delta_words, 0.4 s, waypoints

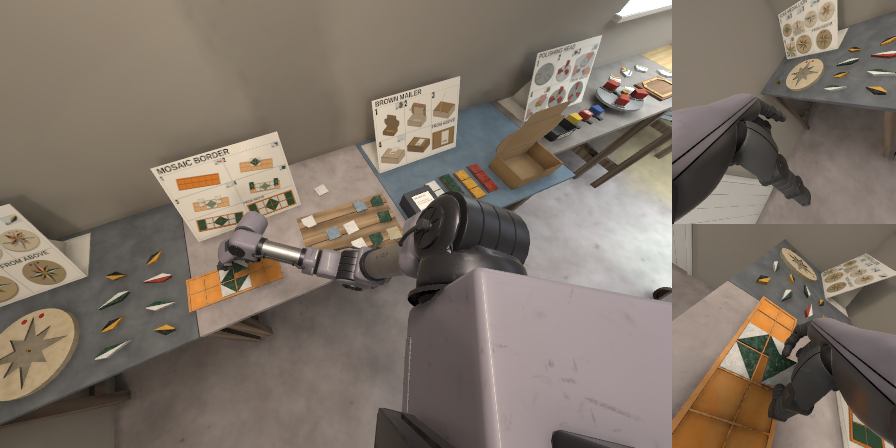R -337 800 281, 0 100 0, -96 0 -26, 26, tips 15 18 109, 23 73 110, 5 45 63, -12 43 56, -28 40 51. L -448 559 -246, 0 100 0, 98 0 -20, 72, tips 15 12 123, 26 -105 125, 5 -44 74, -11 -40 66, -27 -38 60. Base. Head -78 61. Camera 848, 0 88 48, 100 0 0

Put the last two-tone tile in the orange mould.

R left 9 down 27 near 4 cw 2 close 15t502512497i499488496m500500500r500500499l500500500 L right 1 tipaway 0t500500500i500501500m500500500r500500500l500500500 B500500500 E501500
